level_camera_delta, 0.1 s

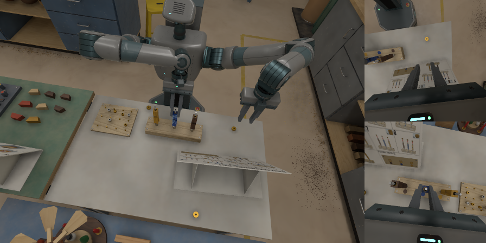R 19 763 507, -5 92 -39, -99 0 12, 21. L 315 671 432, 0 100 0, 99 0 -14, 36. Base. Camera 1756, 6 85 52, 100 -7 0

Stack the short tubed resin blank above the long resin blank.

R500501500500500500515 L500500500500500500500 B500500500
